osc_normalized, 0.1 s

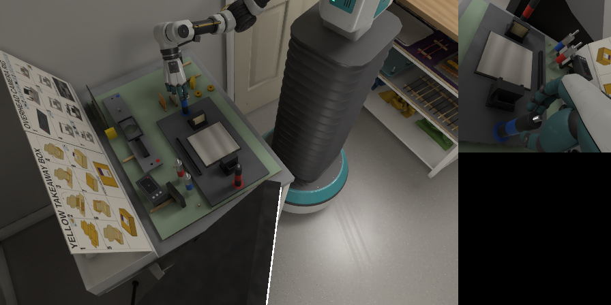R 506 -336 949, 0 -1 -100, 55 84 -1, 28, tips 15 25 125, 23 68 125, 6 68 125, -10 40 66, -21 40 59. Base. Camera 1028 409 1948, -38 -36 -85, -68 73 -1

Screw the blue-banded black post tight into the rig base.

[0.001, 0.000, -0.005, 0.003, -0.007, 0.145, 0.64, 0.000, 0.000, 0.000, 0.000, 0.000, 0.000, 0.000, 0.000, 0.000, 0.000, 0.000, 0.000, 0.000, 0.000, 0.000, 0.000, 0.000, 0.000]
